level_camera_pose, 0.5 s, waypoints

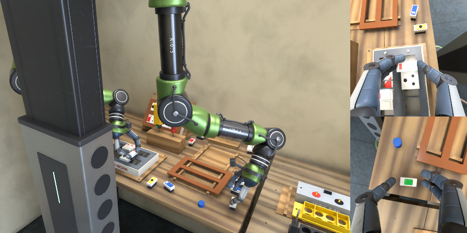R 228 613 705, -38 91 18, 21 -10 97, 53, tips 0 -36 145, 12 34 146, -12 34 147. L -158 584 907, 51 82 -24, -61 15 -78, 30, tips 0 25 144, 12 -15 144, -12 -30 147. Base. Camera 676, 1 41 91, 100 -3 0
R557653426462591518521490597053t500500500i500500500m500500500 L460646477551582476439515422030t500500500i500500500m500500500 B500500500

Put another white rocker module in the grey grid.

L460651476551582476438515423015t500489497m500517496
